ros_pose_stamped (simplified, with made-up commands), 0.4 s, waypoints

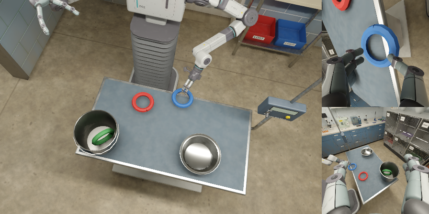R 549 -284 673, 46 79 -41, 87 -49 4, 126, tips 0 -75 146, 12 74 147, -12 74 147. L 394 302 74, 55 -23 -80, -74 31 -59, 54, tips 0 37 145, 12 -35 147, -12 -34 146. Camera 1160 231 1445, -40 -4 -91, -22 97 5
right_pose: {position: {x: 0.5494, y: -0.2843, z: 0.6732}, orientation: {x: -0.719, y: -0.431, z: -0.478, w: 0.261}}
right_gripper: {position: 0.1261}
right_thumb: {thumb_x: 0.0000, thumb_y: -0.0749, thumb_z: 0.1456}
right_index: {index_x: 0.0115, index_y: 0.0736, index_z: 0.1467}
right_middle: {middle_x: -0.0115, middle_y: 0.0736, middle_z: 0.1467}
left_pose: {position: {x: 0.3944, y: 0.3022, z: 0.0737}, orientation: {x: -0.527, y: 0.790, z: -0.259, w: 0.175}}
left_gripper: {position: 0.0543}
left_thumb: {thumb_x: 0.0000, thumb_y: 0.0368, thumb_z: 0.1454}
left_index: {index_x: 0.0115, index_y: -0.0347, index_z: 0.1466}
left_middle: {middle_x: -0.0115, middle_y: -0.0345, middle_z: 0.1464}

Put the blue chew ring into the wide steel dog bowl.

right_pose: {position: {x: 0.5492, y: -0.2845, z: 0.6731}, orientation: {x: -0.719, y: -0.431, z: -0.479, w: 0.261}}
left_pose: {position: {x: 0.3424, y: 0.3245, z: 0.0605}, orientation: {x: -0.489, y: 0.737, z: -0.388, w: 0.260}}
left_gripper: {position: 0.0542}
left_thumb: {thumb_x: 0.0000, thumb_y: 0.0372, thumb_z: 0.1455}
left_index: {index_x: 0.0115, index_y: -0.0349, index_z: 0.1466}
left_middle: {middle_x: -0.0115, middle_y: -0.0346, middle_z: 0.1463}
